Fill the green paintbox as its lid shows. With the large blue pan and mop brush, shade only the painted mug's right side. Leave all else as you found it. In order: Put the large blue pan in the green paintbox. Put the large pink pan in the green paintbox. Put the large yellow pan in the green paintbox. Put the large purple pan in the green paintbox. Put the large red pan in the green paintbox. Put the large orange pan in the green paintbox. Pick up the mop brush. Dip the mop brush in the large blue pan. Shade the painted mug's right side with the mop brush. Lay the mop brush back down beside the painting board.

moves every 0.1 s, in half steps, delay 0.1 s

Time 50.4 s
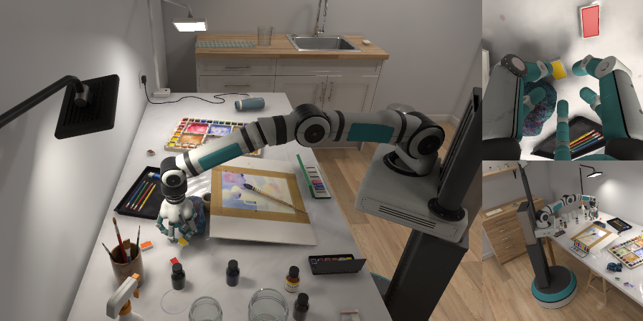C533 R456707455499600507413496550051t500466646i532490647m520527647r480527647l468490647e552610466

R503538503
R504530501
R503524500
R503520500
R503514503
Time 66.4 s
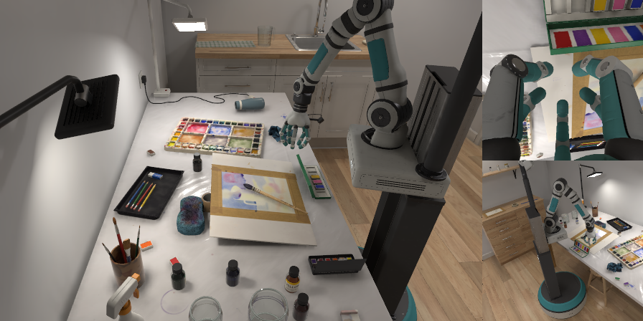C533 R564690576492598483422483440050t500467646i532490646m520526646r481527646l469490646e607543547

B503496506
B500501499
hold
hold
hold
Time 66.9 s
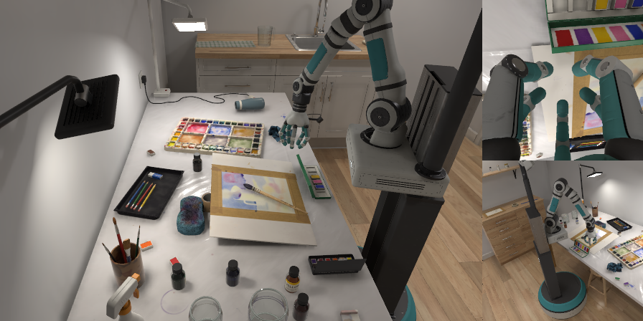C533 R563690576492598483422483440050t500467646i532490646m520526646r481527646l469490646e607543547

hold
hold
hold
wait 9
B499501499
B498503496
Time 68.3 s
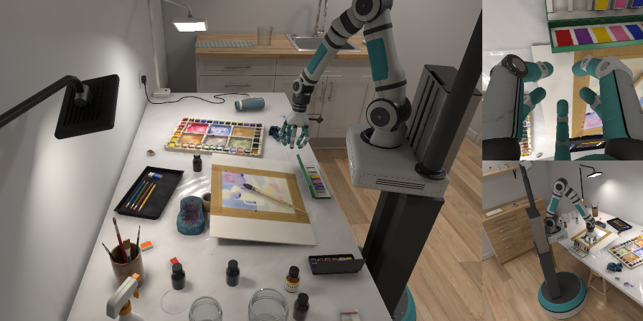C533 R563690577492598483422483440050t500467646i532490646m520526646r481527646l469490646e607543547

B498505494
B498505495
B500499501
B498490503
B493480501
